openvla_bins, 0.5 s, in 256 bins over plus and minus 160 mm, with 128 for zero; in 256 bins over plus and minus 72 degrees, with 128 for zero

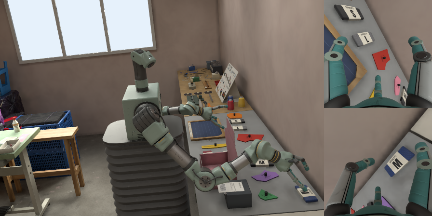R 639 287 1460, 87 45 19, -48 83 26, 119, tips 0 -18 149, 80 46 142, -80 46 142. L 400 62 2174, 92 24 30, 34 -88 -33, 142, tips 0 82 147, 71 -41 147, -71 -41 147. Base. Camera 934, -11 -94 -32

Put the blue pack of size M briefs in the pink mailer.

154 170 141 128 128 128 212 128 129 127 128 128 128 128 128 128 128 128 128 128 128 128 255 128 128 128 128 128 128 128 128 128 128 128 128
